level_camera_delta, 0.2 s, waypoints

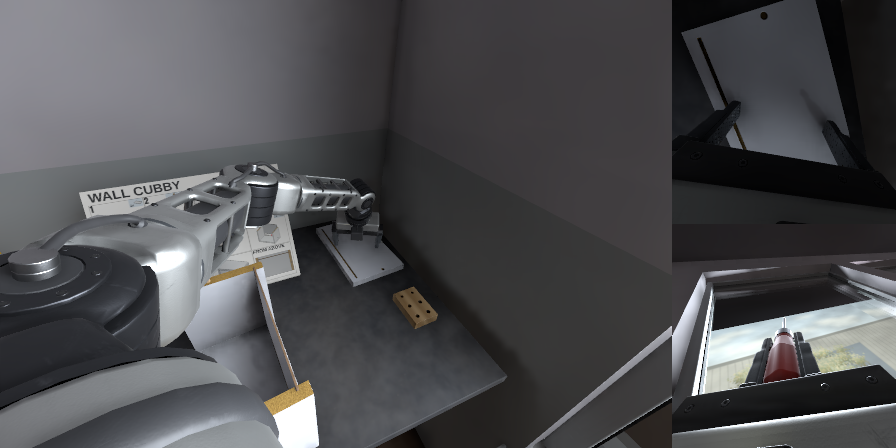R 364 182 -117, 36 -90 -24, 12 30 -95, 27. L 61 505 624, 3 95 32, 99 0 -10, 109. Base. Head 46 35. Camera 1338, 0 58 82, 100 0 0

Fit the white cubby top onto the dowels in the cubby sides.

R500500503500500500490 L483517473498511500501 B500500500 E500500
